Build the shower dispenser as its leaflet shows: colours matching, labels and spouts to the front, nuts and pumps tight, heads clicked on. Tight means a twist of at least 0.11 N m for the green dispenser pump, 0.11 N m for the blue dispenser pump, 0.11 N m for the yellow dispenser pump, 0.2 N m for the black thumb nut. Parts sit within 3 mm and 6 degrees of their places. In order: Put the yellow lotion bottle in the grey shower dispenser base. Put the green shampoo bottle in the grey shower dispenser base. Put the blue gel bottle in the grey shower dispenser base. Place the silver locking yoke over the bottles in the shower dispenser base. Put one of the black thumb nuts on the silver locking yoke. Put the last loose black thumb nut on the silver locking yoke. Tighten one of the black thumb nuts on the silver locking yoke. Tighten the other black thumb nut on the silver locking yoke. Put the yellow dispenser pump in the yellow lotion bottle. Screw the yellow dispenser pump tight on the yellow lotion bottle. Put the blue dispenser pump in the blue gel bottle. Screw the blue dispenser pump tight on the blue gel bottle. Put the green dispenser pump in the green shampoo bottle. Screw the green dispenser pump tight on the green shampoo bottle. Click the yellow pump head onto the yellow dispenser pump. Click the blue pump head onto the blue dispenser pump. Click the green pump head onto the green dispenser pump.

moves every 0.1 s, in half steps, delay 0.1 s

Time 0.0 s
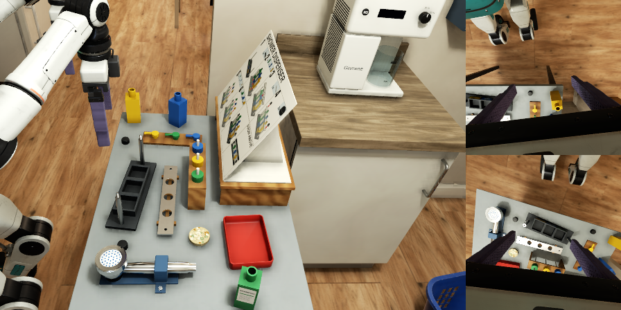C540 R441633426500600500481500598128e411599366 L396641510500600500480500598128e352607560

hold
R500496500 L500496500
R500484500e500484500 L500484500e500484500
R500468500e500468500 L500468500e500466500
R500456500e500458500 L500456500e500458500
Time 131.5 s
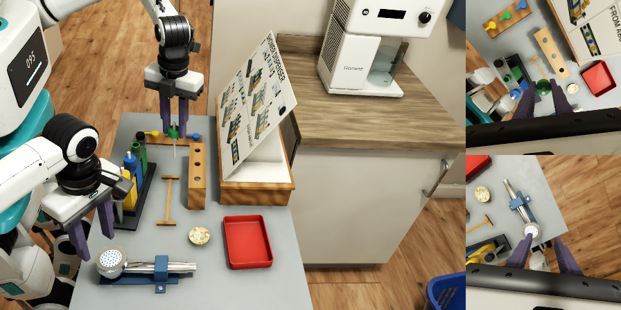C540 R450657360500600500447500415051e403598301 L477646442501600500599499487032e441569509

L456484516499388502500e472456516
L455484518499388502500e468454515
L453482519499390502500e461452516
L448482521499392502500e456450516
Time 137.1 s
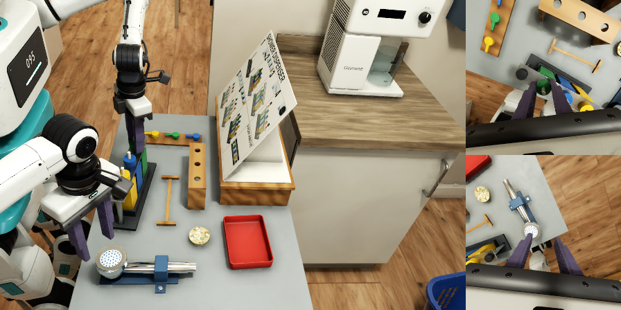C540 R449657360500600500447500415051e403598301 L452671452500600500538500407032e443580523

L501502498500608500500
L501502498500608500500e504514502
L500502500500608500500
L500502500500608500500e503514503
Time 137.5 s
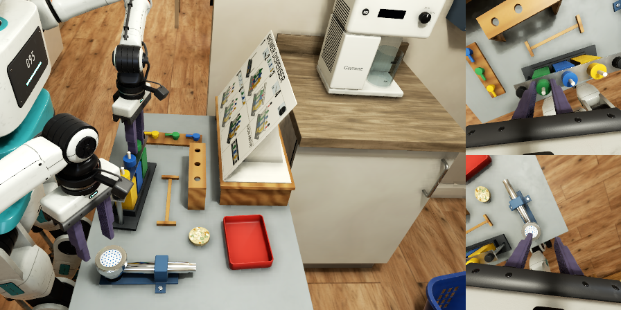C540 R449657360500600500447500415051e403598301 L452671452500600500457500410032e443584523

L500502500500602500514
L500502500500562500509
L500502500500520500500
hold
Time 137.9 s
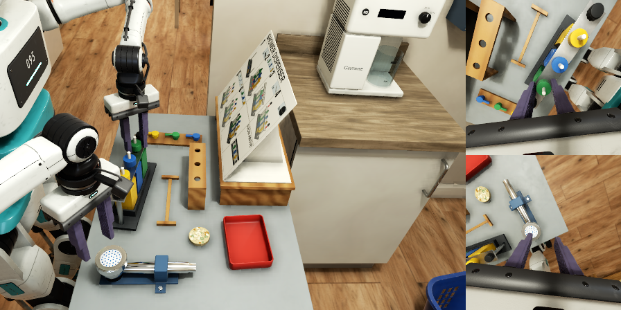C540 R450657360500600500447500415051e403598301 L452671451500600500420500441046e444586524

L500500500
hold
L500500500501492498500
L500500500501452498500e499488497
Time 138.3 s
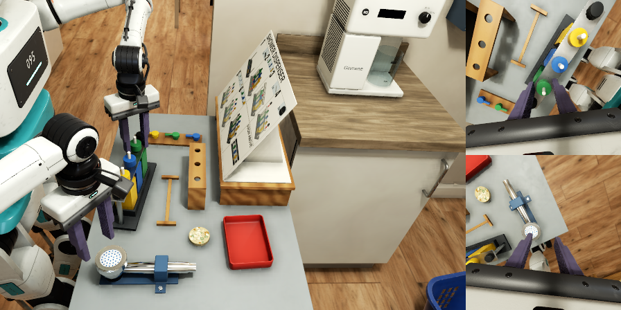C540 R450657360500600500447500415051e403598301 L452671451500600501421500438041e444586524

L500500500500408500500
L500500500500388500500e496480494
L500500500500384500500
L500498500501384498500
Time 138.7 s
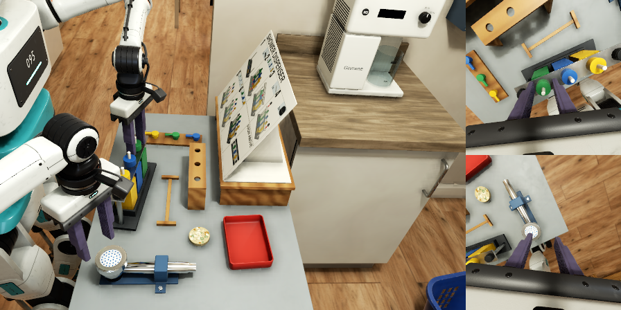C540 R449657360500600500447500415051e403598301 L452671451500600500499500400041e443582523

L500500500501386498500e496482494
L498500499500386500500
L498500499500386500500e495478491
L502500501501384498500
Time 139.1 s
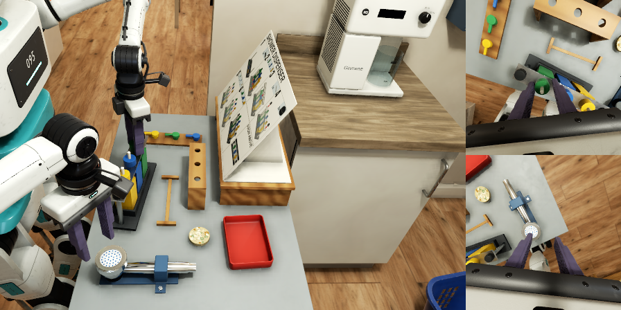C540 R450657360500600500447500415051e403598301 L452671451500600500569500428041e442578521

L500500500500384500500e494480493
L497500501500386500500
L500500500500386500500e492476488
L500500500500386500500
